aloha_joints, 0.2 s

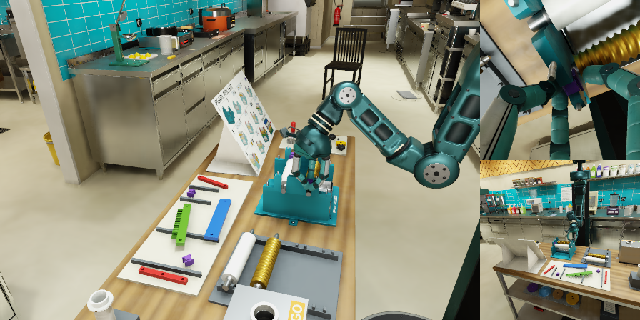R joints 16 4 127 24 -96 153, 417 -47 125, 1 2 -100, -93 -36 -2, 16, tips 0 -5 152, 31 18 150, -6 3 153. Torso joints 752. Base. Camera 498 730 603, 11 -88 -47, -99 -11 -3
[0.277, 0.070, 2.219, 0.417, -1.677, 2.674, 0.11, 0.000, -0.005, 0.152, 0.031, 0.018, 0.150, -0.006, 0.003, 0.153, 0.752, 0.000, 0.000, 0.000]

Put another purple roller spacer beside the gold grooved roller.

[0.279, 0.070, 2.219, 0.417, -1.678, 2.672, 0.18, 0.000, 0.009, 0.144, 0.032, 0.019, 0.152, 0.015, -0.008, 0.138, 0.752, 0.000, 0.000, 0.000]
